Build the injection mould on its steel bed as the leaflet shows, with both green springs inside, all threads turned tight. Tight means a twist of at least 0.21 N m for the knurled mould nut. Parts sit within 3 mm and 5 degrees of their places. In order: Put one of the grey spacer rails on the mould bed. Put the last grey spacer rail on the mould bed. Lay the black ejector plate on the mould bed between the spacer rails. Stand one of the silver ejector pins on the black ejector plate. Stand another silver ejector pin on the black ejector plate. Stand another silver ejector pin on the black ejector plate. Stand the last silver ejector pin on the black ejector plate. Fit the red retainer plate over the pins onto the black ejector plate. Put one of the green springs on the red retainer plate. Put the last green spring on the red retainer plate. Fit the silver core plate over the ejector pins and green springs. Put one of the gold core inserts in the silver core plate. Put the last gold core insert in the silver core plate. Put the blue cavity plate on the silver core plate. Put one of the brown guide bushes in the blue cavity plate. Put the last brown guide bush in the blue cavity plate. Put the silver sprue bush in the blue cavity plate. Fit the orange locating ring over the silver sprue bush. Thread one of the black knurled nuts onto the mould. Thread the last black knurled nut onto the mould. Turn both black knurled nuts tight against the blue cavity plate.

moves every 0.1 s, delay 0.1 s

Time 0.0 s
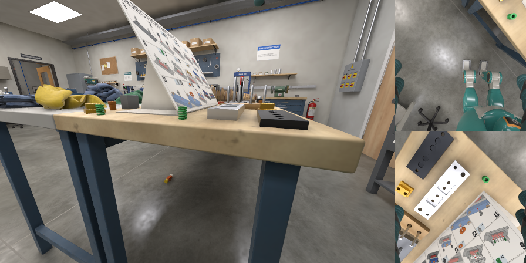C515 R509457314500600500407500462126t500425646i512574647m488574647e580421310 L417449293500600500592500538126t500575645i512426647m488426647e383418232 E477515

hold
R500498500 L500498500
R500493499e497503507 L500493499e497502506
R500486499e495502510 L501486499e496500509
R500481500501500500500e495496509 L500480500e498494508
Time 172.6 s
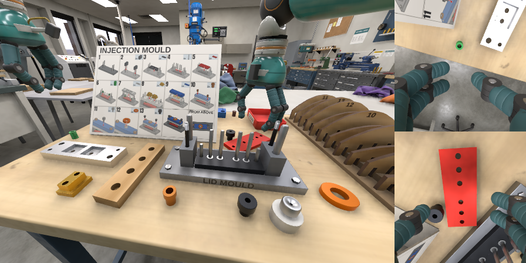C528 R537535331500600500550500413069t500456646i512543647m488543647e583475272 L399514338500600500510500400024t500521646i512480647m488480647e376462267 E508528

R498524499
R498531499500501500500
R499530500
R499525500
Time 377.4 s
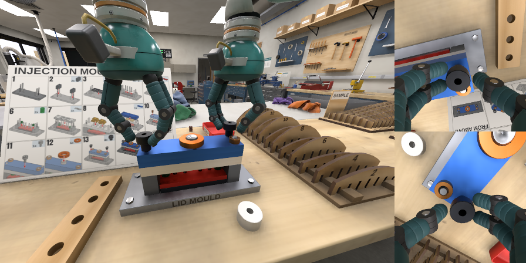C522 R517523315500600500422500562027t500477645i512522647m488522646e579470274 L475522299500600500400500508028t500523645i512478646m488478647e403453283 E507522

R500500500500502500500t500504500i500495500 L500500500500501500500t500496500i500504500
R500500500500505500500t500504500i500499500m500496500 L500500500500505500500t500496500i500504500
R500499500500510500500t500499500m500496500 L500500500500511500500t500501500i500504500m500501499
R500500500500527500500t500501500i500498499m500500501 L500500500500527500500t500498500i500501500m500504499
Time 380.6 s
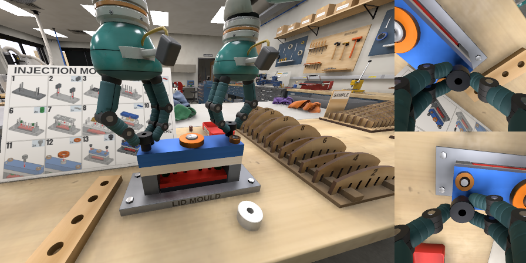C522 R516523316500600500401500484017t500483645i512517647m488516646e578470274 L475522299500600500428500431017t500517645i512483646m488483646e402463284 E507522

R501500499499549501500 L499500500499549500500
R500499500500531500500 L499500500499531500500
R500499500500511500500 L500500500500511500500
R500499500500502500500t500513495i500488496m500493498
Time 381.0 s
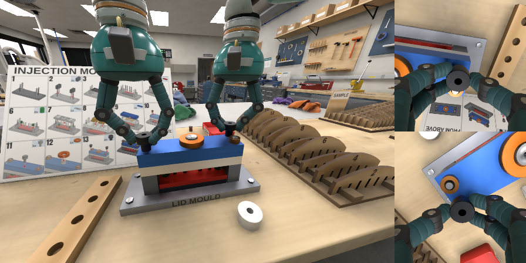C522 R517523315500600500405500530017t500483645i512517647m488516646e579470274 L475522299500600500404500471017t500517644i512483646m488483646e401465284 E507522

Rt500511495i500490496m500494498
Rt500507497i500493498m500496499 Lt500490497i500507498m500508498
R500500500500499500500t500503499i500497499m500499499 Lt500497499i500502499m500503499
R500500500500498500500t500499500i500501500m500501500 L500500499500498500500t500501500i500499500m500499500
R500500500500493500500t500498500i500502500m500502500 L500500499500492500500t500502500i500498500m500498500
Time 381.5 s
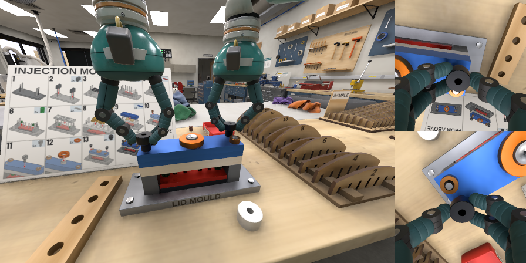C522 R517523315500600500405500530018t500482645i512518647m488517646e579470274 L475522299500600500404500471018t500518645i512483646m488483646e401465284 E507522

R500500500500484500500t500497500i500503500m500503500 L500500499500484500500t500503500i500497500m500497500
R500500500501468500500t500497500i500503500m500503500 L500500500500468500500i500497500
R500500500501453500500m500503500 L500500500500453500500e501495500
R500500501501446499500 L501500500500447500500
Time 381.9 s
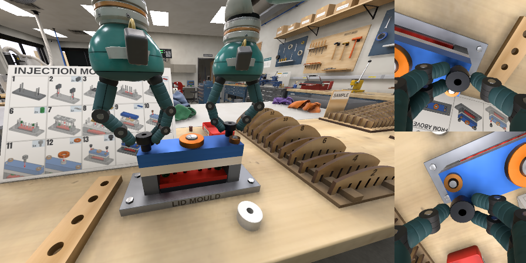C522 R517523316499600500400500495025t500479645i512521647m488520646e579470274 L475522298500600500421500439024t500521645i512480646m488479647e401464284 E507522

R500499501500445499500t500499500 L501499500501445500500
R499500500500444499500t500499500m500501500 L501500500500444500500m500499500
R499500500501445500500t500499500 L501500500500444500500t500501500i500499500
R499500500501445500500t500499500 L501500500500445500500t500502500e501495499
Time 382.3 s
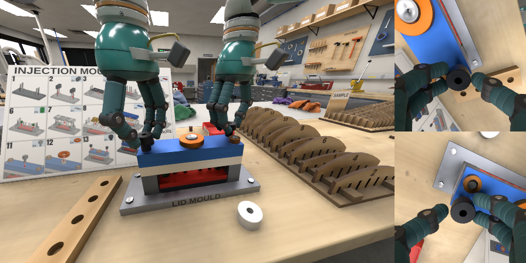C522 R516523316500600500436500424027t500478645i512522647m488522646e578470274 L475522299500600500490500400025t500521645i512479646m488479647e402463285 E507522

R499499500501444500500 L501500500501444500500m500499500
R499500500501444500500 L500499501501444500500
R499502500500445499500m500501500 L500501501500445499500
R499500500500445499500 L500500501501445499500
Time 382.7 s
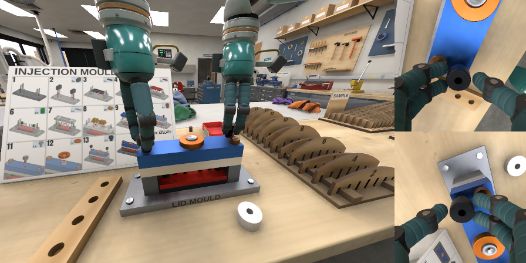C522 R516524316499600500513500401028t500477645i512522647m488522646e578470274 L476523299500600500567500426028t500523645i512478646m488478647e402462284 E507522

R499499499501445500500 L500499501501445500500e500494500
R500499499501444500500 L500499500500444500500
R501500499501444500500 L500500500500444500500
R500499500501445500500 L500500501501445500500
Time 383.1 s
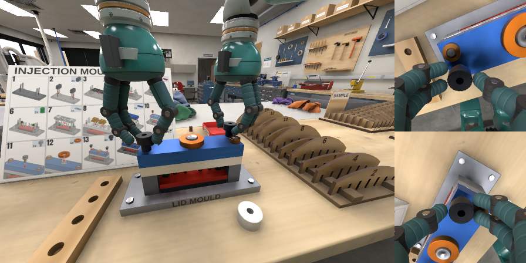C522 R516523316500600500581500442029t500477645i512522647m488523646e578470274 L476522299500600500600500498028t500523645i512478646m488478647e402460284 E507522

R499500500501445499500 L500500501500445500500e500495499
R500500499501444499500 L500500501500444499500
R500500499500444500500 L499500501501444500500
R501501499500444500500 L499500500500444500500
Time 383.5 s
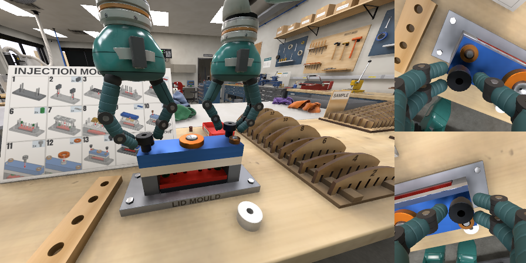C522 R516523315500600500598500521029t500477645i512522647m488523646e578470274 L475523299500600500569500573028t500523645i512478646m488478647e402458284 E507522

R501500499501445500500 L499500500500445500500
R501500500501445499500 L499500500500444500500e500493499
R501500500501445499500 L500500499501445500500
R501500500500445500500 L499500499501445500500
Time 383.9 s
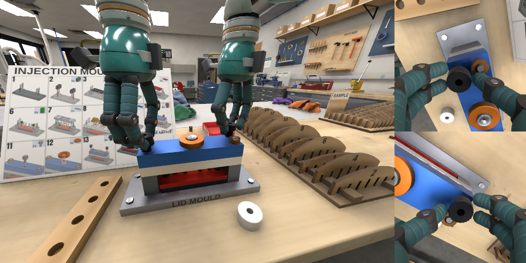C522 R516523315500600500552500586029t500477645i512522647m488523646e578470274 L475523299500600500493500600028t500523645i512478646m488478647e403456284 E507522

R501499500500444500500 L499500500500444499500
R500500500501445500500 L499500500500445499500
R500500500501444500500 L500500500500444500500
R501500501500444499500 L500500499500444500500e501492499
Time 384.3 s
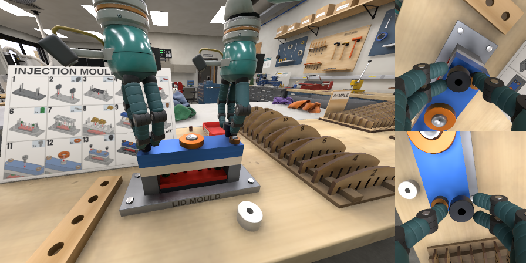C522 R516523315499600500472500596029t500477645i512522647m488523646e579470274 L475523299500600500422500563028t500523645i512478646m488478647e402455283 E507522

R501500501500449499500 L500500499500449500500
R500500500501467500500 L500499500500467500500
R500500500 L500500500
hold
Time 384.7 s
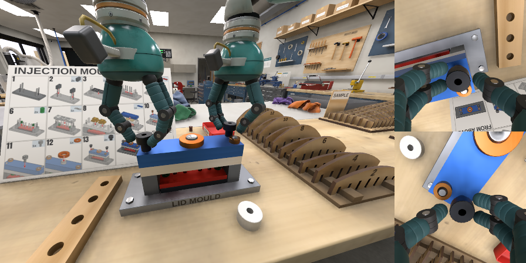C522 R517523315500600500423500563029t500477645i512522647m488523646e579470274 L475522299500600500400500508028t500523645i512478646m488478647e403453283 E507522

hold
Rt500504500i500494500m500495500 Lt500496501i500504501m500505500
R500500500500502500500 L500500500500501500500
R500500500500505500500t500504500 L500500500500505500500t500496500i500504500m500505500
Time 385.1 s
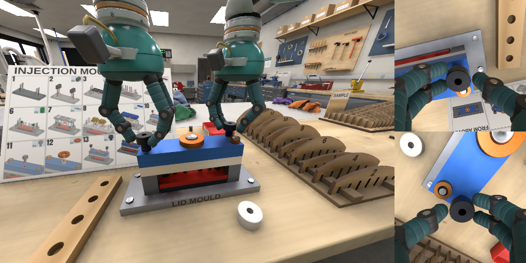C522 R517523315500600500423499564023t500479645i512519647m488520646e579470274 L475522299500600500400500508023t500521646i512480647m488480647e403453283 E507522

R500500500499511500500t500504500i500499499m500495500 L500500500500511500500t500494500i500506500m500501500
R500500500499528500500t500499500m500495500 L500500500500527500500t500499500i500503500
R500500499500545500500t500502500i500496499m500499500 L500500501500543500500t500494498i500505498m500505498
R499500499500554500500t500508497i500491498m500495498 L500500501500550500500t500488495i500509496m500510496
